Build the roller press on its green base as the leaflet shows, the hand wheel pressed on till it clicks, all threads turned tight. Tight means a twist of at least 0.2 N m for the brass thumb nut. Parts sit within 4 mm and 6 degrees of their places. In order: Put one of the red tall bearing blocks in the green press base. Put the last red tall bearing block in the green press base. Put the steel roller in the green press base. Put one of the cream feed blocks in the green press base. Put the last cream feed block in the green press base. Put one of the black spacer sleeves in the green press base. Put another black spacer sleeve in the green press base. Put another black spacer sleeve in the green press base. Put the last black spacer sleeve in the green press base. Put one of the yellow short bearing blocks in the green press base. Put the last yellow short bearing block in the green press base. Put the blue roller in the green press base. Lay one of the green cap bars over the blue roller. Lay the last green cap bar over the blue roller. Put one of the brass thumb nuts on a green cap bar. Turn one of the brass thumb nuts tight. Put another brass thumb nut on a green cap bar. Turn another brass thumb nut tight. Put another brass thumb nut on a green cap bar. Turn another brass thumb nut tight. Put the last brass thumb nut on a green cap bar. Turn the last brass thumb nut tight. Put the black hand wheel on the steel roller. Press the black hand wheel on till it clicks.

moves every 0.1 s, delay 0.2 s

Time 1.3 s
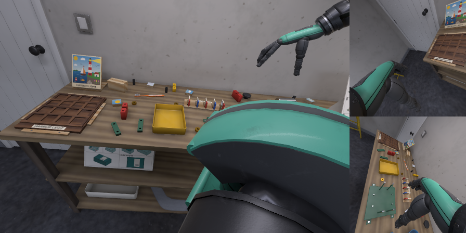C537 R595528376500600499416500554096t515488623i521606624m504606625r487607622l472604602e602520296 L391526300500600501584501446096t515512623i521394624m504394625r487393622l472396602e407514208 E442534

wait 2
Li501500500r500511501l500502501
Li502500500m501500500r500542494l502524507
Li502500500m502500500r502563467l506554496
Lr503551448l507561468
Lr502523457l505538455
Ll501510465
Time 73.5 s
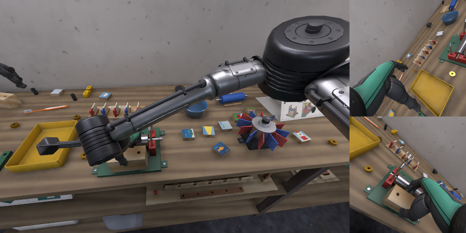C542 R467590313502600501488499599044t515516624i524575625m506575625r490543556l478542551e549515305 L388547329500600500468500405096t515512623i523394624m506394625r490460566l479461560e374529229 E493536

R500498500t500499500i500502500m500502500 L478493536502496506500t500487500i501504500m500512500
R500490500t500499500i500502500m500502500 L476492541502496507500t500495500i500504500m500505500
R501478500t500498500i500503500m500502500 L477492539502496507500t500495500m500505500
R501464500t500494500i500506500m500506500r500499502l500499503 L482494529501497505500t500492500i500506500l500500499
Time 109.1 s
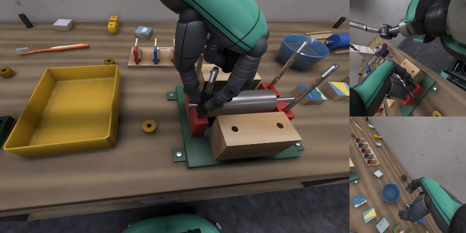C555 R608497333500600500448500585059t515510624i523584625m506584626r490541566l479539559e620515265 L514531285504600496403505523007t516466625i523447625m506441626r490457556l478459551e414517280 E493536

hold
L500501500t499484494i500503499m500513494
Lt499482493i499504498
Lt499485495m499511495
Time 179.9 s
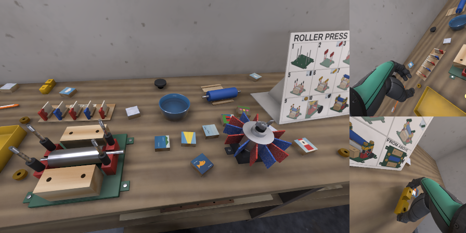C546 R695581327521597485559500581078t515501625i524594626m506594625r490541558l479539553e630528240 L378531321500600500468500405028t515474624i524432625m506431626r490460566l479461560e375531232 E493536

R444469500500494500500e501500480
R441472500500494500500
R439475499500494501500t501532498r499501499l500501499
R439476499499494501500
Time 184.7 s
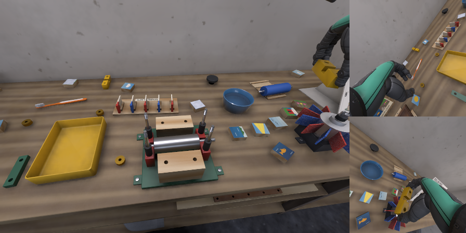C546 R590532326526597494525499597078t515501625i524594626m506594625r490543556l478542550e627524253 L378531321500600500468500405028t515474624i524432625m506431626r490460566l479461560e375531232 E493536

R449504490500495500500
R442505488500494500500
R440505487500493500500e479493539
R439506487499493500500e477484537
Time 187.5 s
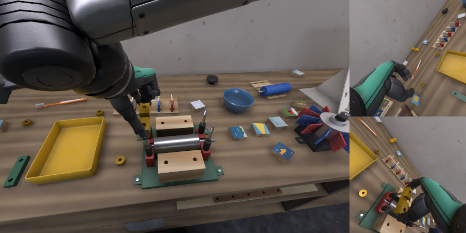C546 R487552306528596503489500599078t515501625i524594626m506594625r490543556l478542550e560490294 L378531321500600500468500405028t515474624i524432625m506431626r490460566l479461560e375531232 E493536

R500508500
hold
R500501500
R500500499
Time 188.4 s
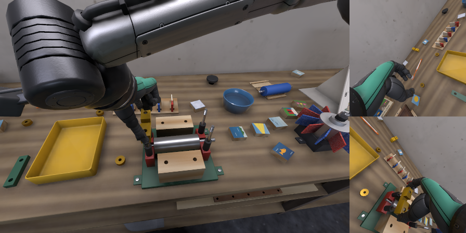C546 R487556306528596503489500599078t515501625i524594626m506594625r490543556l478542550e559492295 L378531321500600500468500405028t515474624i524432625m506431626r490460566l479461560e375531232 E493536

R499515500
R500512500
R500509500
hold
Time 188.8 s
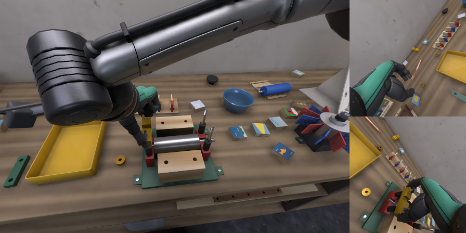C546 R486562306528596503489500599078t515501625i524593626m506594625r490543556l478542550e558494297 L378531321500600500468500405028t515474624i524432625m506431626r490460566l479461560e375531232 E493536

hold
hold
Rt501525500i500488501m500488499 L506505509502504502500t500504500i500496500m500496500
Rt500506500i500497500m500497500 L512511519504508504500t500505500i500495500
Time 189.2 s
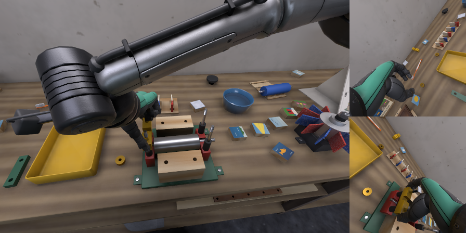C546 R486564306528596503489500599078t515501625i524593626m506594625r490543556l478542550e557495297 L378531321500600500468500405028t515474624i524432625m506431626r490460566l479461560e375531232 E493536

Rt500499500i500501500m500501500 L521520532507514506500
Rt500499500i500501500m500501500 L528525542510519508500
Rt500499500i500502500m500502500 L532529548512522509500
R500498500t500499500i500502500m500502500 L532530549512523509500
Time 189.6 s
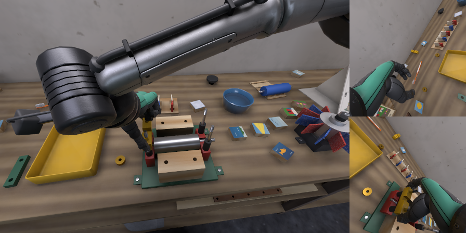C546 R486564306528596503489500599081t515499625i524595626m506595625r490543556l478542550e557495297 L383535329495600506458503409036t515479624i524427625m506427626r490460566l479461560e376534236 E493536

R501490499t500494500i500506500m500507500r500499502l500499501 L532531550512523509500
R501478500t500493499r500496504l500499503 L532531550512523510500
R505464502500499501500t500496500r500499505l501498506e513485491 L532531550513523510500
R510453504500498501500t500499500i500501500r500499503e521482488 L532531549513523509500
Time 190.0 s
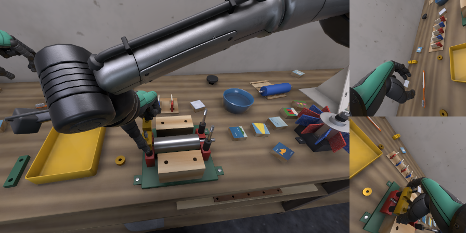C546 R486563306528596503489500599088t515496625i524599626m506598625r490543556l478541551e558495297 L395548349487596524431509428037t515479624i524427625m506427626r490460566l479461560e382542249 E493536

R515444506500498501500r500501504l501500502e528483487 L532531549513522509500
R520440508500497502500r500501503l500500502e532486486 L532531549513522510500
R529442513499496503500r500501503e541492486 L531530549512522510500
R538449517499494503500r500500502e549500485 L529528545511521509500
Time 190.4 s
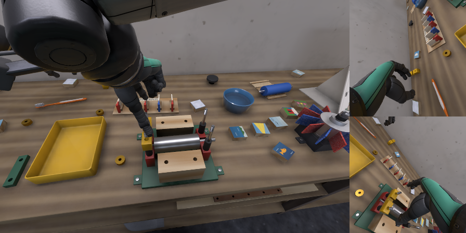C546 R490545307526596504486500599096t515491624i524602626m506603625r490541561l478539556e565488293 L408560371486588545411509456037t515479624i524427625m506427626r490460566l479461560e392548264 E493536

R549464523498493504500l501500502e558512485 L523522535509517507500
R557480526498491505500r500499501e563524483 L516515524507511504500
R562491528498491506500r500499501e564532479 L507506512504505502500
R563498528498490506500l500500501e559536474 L502503503501502501500
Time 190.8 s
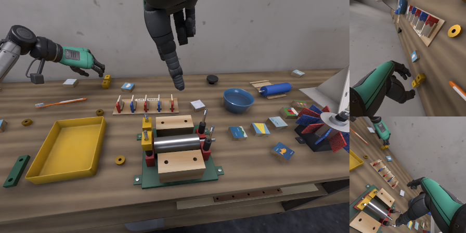C546 R504524314521598504479501598096t515491624i524602625m506603625r490541564l478539558e585488286 L420571389491579561401501483037t515479624i524427625m506427626r490460566l479461560e408547278 E493536

R562499528499490506500r500499501
R562500529499491505500
R562500529498491505500
R562503529498490505500
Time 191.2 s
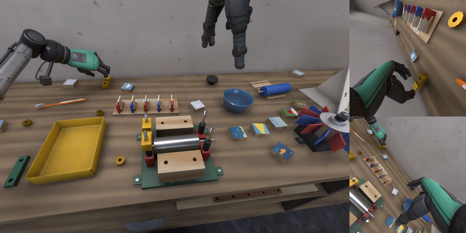C546 R529522326511599503465501594096t515491624i524603625m506603625r490540566l479539560e609502276 L421573393492577564401500488037t515479624i524427625m506427626r490460566l479461560e412545281 E493536

R557513527498491505500
R550522523499492504500
R537523517499494503500
R523519511499497502500
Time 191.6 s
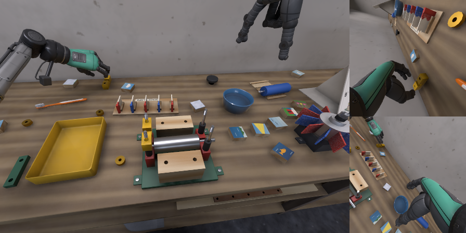C546 R554524338503600501453500588096t515491624i524603625m506603625r490540566l479539560e620514266 L421573393492577564401500488037t515479624i524427625m506427626r490460566l479461560e412545281 E493536

R510511505
hold
hold
hold
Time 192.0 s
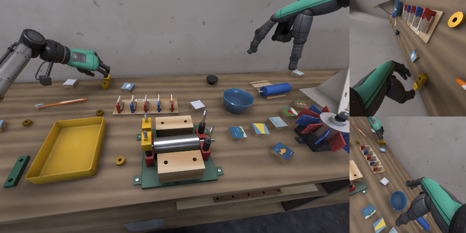C546 R565532343500600500448500585096t515491624i524603625m506603625r490540566l479539560e624519261 L421573393492577564401500488037t515479624i524427625m506427626r490460566l479461560e411545281 E493536

hold
L503507501
L506516501
L506523501
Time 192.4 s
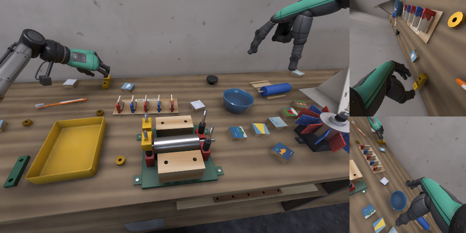C546 R565532343500600500448500586096t515491624i524603625m506603625r490540566l479539560e624519261 L421573393492577564401500488037t515479624i524427625m506427626r490460566l479461560e412545281 E493536

L504523500
L502521500
L501517500
L500510499
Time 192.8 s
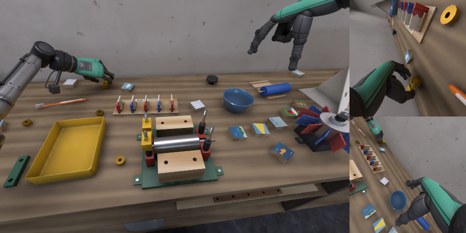C546 R565532343500600500448500586096t515491624i524603625m506603625r490540566l479539560e624519261 L423582393492577564401500488037t515479624i524427625m506427626r490460566l479461560e413548281 E493536

hold
hold
L500500500
hold
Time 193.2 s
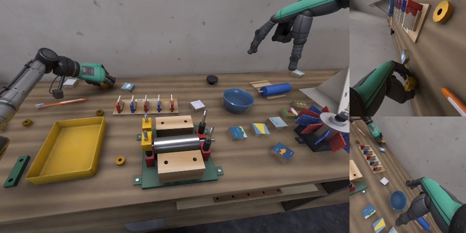C546 R564532343500600500448500586096t515491624i524603625m506603625r490540566l479539560e624519261 L424585393492577564401500488037t515479624i524427625m506427626r490460566l479461560e414550281 E493536

R500500500500499500500
hold
R500499499
R500499499 Lt500496500i500502500m500503500
Lt500494500i500504500m500506500
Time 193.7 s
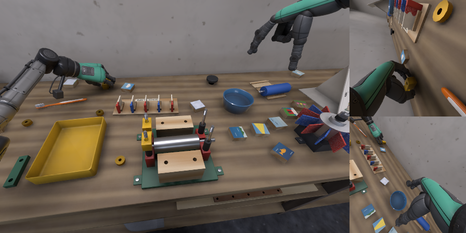C546 R565532343500600500448500585096t515491624i524603625m506603625r490540566l479539560e624519261 L423586393492577564401500488037t515479624i524427625m506427626r490460566l479461560e414550281 E493536

hold
Lt500495500i500504500m500506499
Lt500496500i500504500m500506499
Lt500496500i500504500m500505500
Lt500496500i500504500m500504500
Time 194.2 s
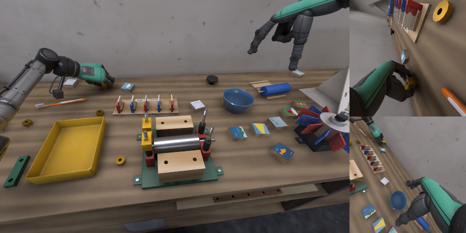C546 R565532343500600500448500585096t515491624i524603625m506603625r490540566l479539560e624519261 L424586393492577564401500488026t515473624i524431625m506433625r490460566l479461560e414550281 E493536

Lt500501500i500504500m500499500
Li500504501
Li500504500
Lt501493498i499502499m500504499
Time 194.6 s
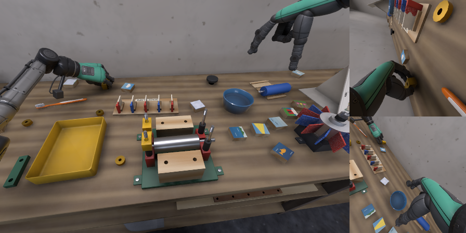C546 R565532343500600500448500585096t515491624i524603625m506603625r490540566l479539560e624519261 L424585393492577564401500488020t515471625i524435625m506437626r490460566l479461560e414550281 E493536

Lt502480494i498506497m500509497r500499498l500500498
Lt503470489i498511495m500514494r500500497
Lt503470488i498514495m500514494r500500497l501500497
Li498515495r500500497
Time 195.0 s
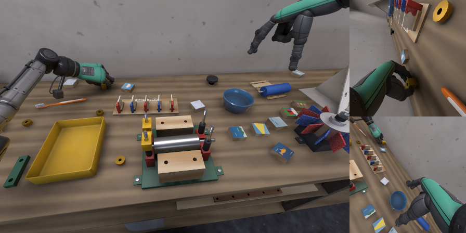C546 R565532343500600500448500585096t515491624i524603625m506603625r490540566l479539560e624519261 L423586393492577564401500488018t515470624i524437625m506437625r490460566l479461559e414550281 E493536

Lr500500497l501500498
Lm498515493r500500497l500500498
Lr500500497l500500498
hold
